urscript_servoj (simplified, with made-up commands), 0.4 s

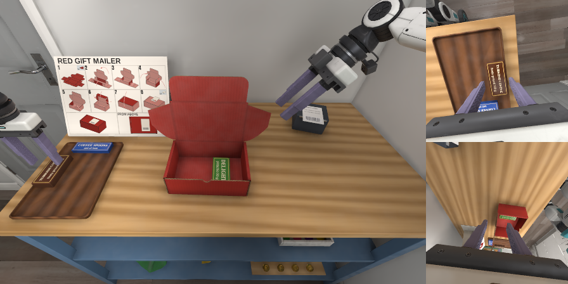R joints 104 37 -105 56 135 -79 -73, 603 -200 1070, 4 56 -83, -100 5 -1, 55. L joints 91 54 -103 50 98 -81 -5, 540 530 918, 0 0 -100, -1 100 0, 69. Torso joints 398. Base. Head 0 44. Camera 152 0 1371, 72 0 -69, 0 -100 0
right: servoj([1.8094, 0.6538, -1.8409, 0.9790, 2.3593, -1.3732, -1.2823])
right: rq_move(145)
left: servoj([1.5846, 0.9468, -1.7956, 0.8655, 1.7133, -1.4175, -0.0827])
left: rq_move(117)
set_torso([0.398])
set_base([0.000, 0.000, 0.0000])
set_head([0.0007, 0.7676])

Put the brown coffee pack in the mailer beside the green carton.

left: servoj([1.5163, 0.9260, -1.7835, 0.8328, 1.7168, -1.3630, -0.0944])
left: rq_move(103)
set_base([0.000, 0.000, 0.0005])
